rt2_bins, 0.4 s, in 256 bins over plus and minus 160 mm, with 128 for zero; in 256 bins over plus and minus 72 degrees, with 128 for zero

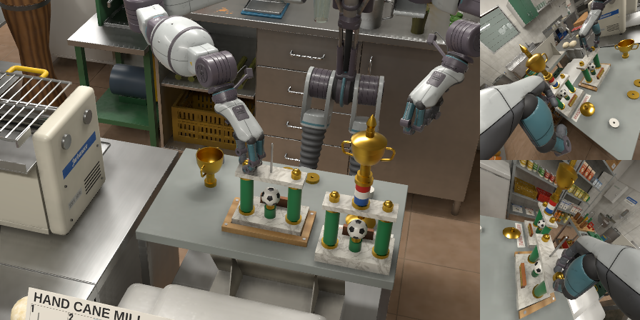R 715 -148 194, 1 -1 -100, 67 74 0, 13, tips 22 42 153, 34 76 154, 9 75 154. L 578 270 284, -1 0 -100, -86 51 1, 29, tips 24 -24 133, 24 -92 135, 9 -54 93. Base. Camera 2157 236 1273, -78 -22 -58, -27 96 0

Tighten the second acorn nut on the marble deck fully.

0 128 128 128 129 128 94 255 128 128 128 128 128 128 128 128 128 128 128 128 128 128 128 191 128 128 128 128 128 128 128 128 128 128 128 128
